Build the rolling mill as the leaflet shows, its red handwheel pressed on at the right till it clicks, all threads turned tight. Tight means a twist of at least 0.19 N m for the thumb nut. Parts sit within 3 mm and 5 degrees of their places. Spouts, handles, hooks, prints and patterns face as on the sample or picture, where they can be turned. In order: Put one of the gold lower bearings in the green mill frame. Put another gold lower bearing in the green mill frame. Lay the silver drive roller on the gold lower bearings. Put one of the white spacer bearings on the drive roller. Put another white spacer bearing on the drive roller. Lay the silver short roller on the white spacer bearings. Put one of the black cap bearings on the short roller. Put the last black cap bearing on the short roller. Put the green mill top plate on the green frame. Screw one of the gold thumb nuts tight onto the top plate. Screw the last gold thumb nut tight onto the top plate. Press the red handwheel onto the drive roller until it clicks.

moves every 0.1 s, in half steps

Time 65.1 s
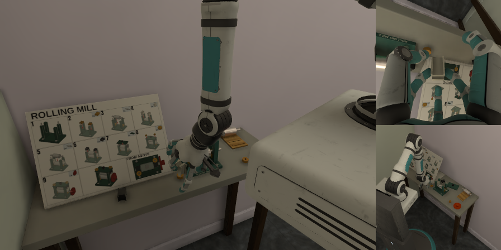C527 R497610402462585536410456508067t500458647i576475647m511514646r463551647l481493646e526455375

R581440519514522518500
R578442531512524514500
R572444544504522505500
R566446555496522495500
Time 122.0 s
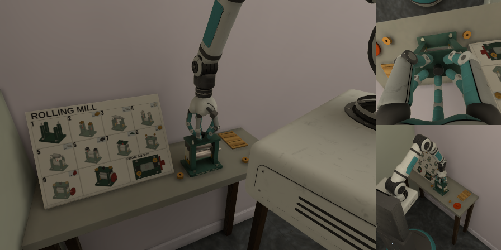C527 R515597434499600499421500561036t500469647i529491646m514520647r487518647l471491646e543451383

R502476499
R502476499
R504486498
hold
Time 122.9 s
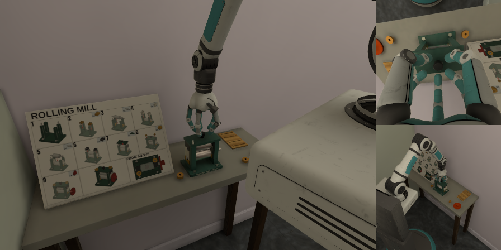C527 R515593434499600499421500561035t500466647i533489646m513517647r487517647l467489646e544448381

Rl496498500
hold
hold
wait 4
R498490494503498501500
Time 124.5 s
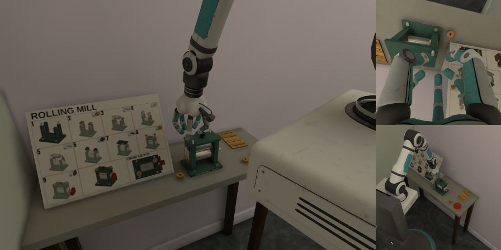C527 R500589422488598518406483529035t500465647i535489646m512516647r488517647l463488646e538440370

R458532461507466501500
R462540466499468492500
R470548474493470483500
R479554481489474479500
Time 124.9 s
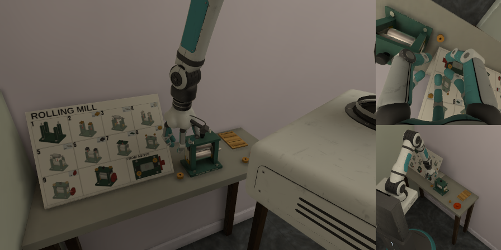C527 R491598415490598516401489505035t500465647i535489646m512516647r488517647l463488646e530446370

R488558487486476477500
R495560493486478476500
R503562497488480475500
R507566501490486480500
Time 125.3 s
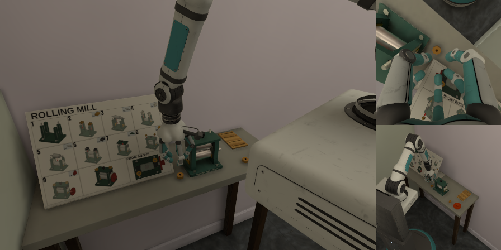C527 R490610413504600506401505490035t500465647i535489646m512516647r488517647l463488646e521460374

R512566504492490486500
R512552504
R510532503
R505514502
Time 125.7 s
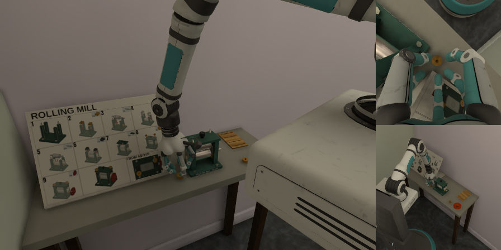C527 R492623414513599502402513484035t500465647i535489646m512516647r488517647l463488646e518471378

hold
R502498499
hold
R502500499
R504506498
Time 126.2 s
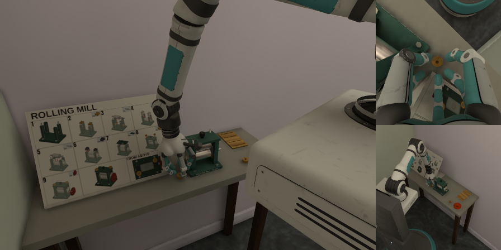C527 R492624414513599502402513484035t500465647i535489646m512516647r488517647l463488646e518472378

R504514498
R503522501
R503526501
R504524500
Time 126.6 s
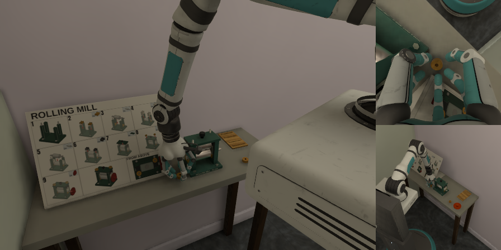C527 R492629414513599502402513484035t500465647i535489646m512516647r488517647l463488646e517476379

R502516499
R502508499
hold
hold
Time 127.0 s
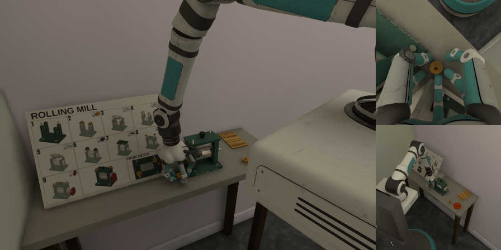C527 R492631414513599502402513484035t500465647i535489646m512516647r488517647l463488646e516478380

hold
Rt500508500m497496500r503497500
hold
Rt500509500r503496500
Rm497496500r502496500
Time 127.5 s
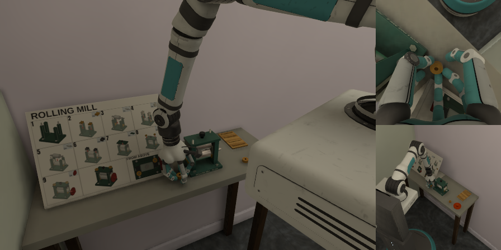C527 R492631414513599502402513484023t500474647i535489646m510513647r490514647l463488646e516478380

Rr502496500
Rt500502499m497496499r503496499
Rt500503498m497496499r503497499
Rt500505498m497496499r503497499
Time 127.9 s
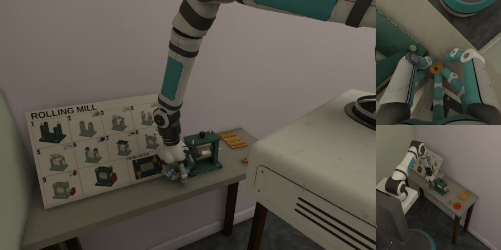C527 R492631414513599502402513484020t500474647i535489646m508511648r491512648l463488646e517478380

Rt500506497m496496498r504497499
Rt500507497m496495497
Rt500508497m495494496r506495497
Rt500508498r506494495
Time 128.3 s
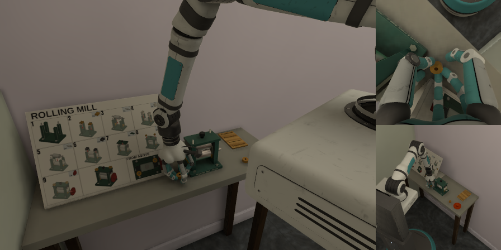C527 R492631414513599502402513484019t500475646i535489646m508511648r492512648l463488646e516478380

R502498499
R502486499
R502472499
R500456500
